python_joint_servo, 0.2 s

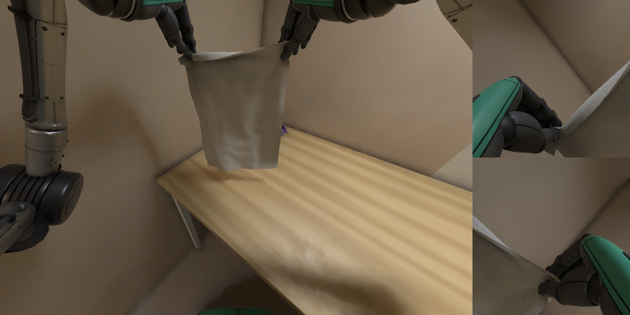R joints 92 48 -49 114 55 -71 41, 561 -108 448, 52 19 -83, 79 28 55, 0, tips 18 41 126, 21 54 127, 2 48 124, -13 47 121, -28 49 109. L joints 73 26 -23 113 38 -89 24, 564 104 450, 52 -18 -84, -79 28 -55, 0, tips 11 -40 125, 19 -51 126, 3 -51 128, -13 -47 122, -28 -49 109. Torso joints 244. Base. Head 0 34. Camera 143 0 504, 75 0 -66, 0 -100 0
right.servo_j([1.598, 0.845, -0.861, 1.988, 0.954, -1.240, 0.708])
right.gripper.move(0.000)
right.move_thumb(0.018, 0.041, 0.126)
right.move_index(0.021, 0.054, 0.127)
right.move_middle(0.002, 0.048, 0.124)
right.move_ring(-0.013, 0.047, 0.121)
right.move_little(-0.028, 0.049, 0.109)
left.servo_j([1.271, 0.452, -0.403, 1.974, 0.667, -1.549, 0.424])
left.gripper.move(0.000)
left.move_thumb(0.011, -0.040, 0.125)
left.move_index(0.019, -0.051, 0.126)
left.move_middle(0.003, -0.051, 0.128)
left.move_ring(-0.013, -0.047, 0.122)
left.move_little(-0.028, -0.049, 0.109)
torso.move(0.244)
base.move(0.000, 0.000, 0.000)
head.move(0.001, 0.602)

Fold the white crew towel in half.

right.servo_j([1.598, 0.845, -0.860, 1.988, 0.955, -1.239, 0.707])
right.move_thumb(0.022, 0.088, 0.097)
right.move_index(0.018, 0.025, 0.112)
right.move_middle(0.005, 0.038, 0.118)
left.move_thumb(0.017, -0.063, 0.116)
left.move_index(0.020, -0.037, 0.120)
left.move_middle(0.005, -0.041, 0.122)
left.move_ring(-0.013, -0.048, 0.122)
